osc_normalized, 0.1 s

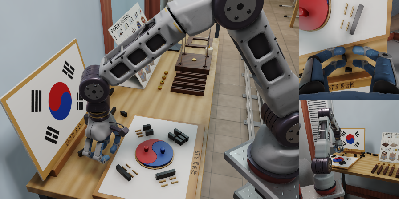R 826 -227 52, 0 1 -100, 84 55 0, 15, tips 18 -16 131, 18 16 131, -18 16 131, -18 -16 131. Base. Camera 1004 362 666, -41 -72 -57, -87 49 0

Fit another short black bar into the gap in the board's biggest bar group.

[0.033, -0.083, -0.029, -0.009, 0.004, 0.118, 0.77, 0.000, 0.000, 0.000, 0.000, 0.000, 0.000, 0.000, 0.000, 0.000, 0.000, 0.000, 0.000, 0.000, 0.000, 0.000]
